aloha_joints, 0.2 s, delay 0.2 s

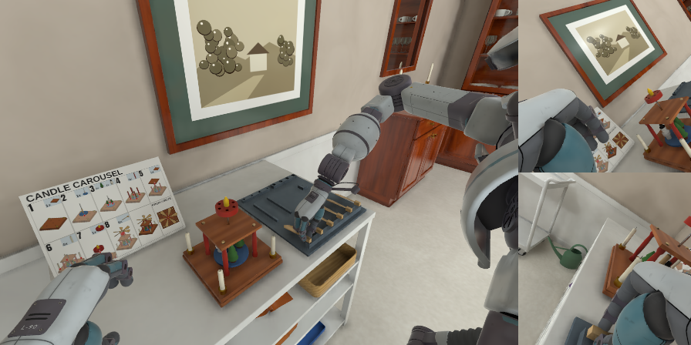R joints 120 41 -121 124 59 -25 25, 527 25 54, 1 7 -100, 27 96 7, 0, tips 21 46 153, 24 73 154, 9 54 85. L joints 28 50 43 99 104 -89 -46, 559 600 296, 37 -35 -86, -61 60 -51, 62, tips 22 -17 153, 30 -99 154, 6 -99 154. Torso joints 451. Camera 224 640 664, 56 -68 -47, -77 -63 -2
[0.492, 0.874, 0.746, 1.722, 1.809, -1.546, -0.807, 0.52, 0.022, -0.017, 0.153, 0.030, -0.099, 0.154, 0.006, -0.099, 0.154, 2.101, 0.710, -2.115, 2.171, 1.032, -0.444, 0.428, 0.00, 0.021, 0.046, 0.153, 0.024, 0.073, 0.154, 0.009, 0.054, 0.085, 0.451]

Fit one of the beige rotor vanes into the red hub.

[0.492, 0.874, 0.747, 1.722, 1.809, -1.547, -0.807, 0.52, 0.022, -0.017, 0.153, 0.030, -0.100, 0.155, 0.006, -0.099, 0.155, 2.126, 0.712, -2.112, 2.184, 1.061, -0.451, 0.422, 0.00, 0.023, 0.058, 0.148, 0.026, 0.060, 0.150, 0.009, 0.054, 0.080, 0.451]
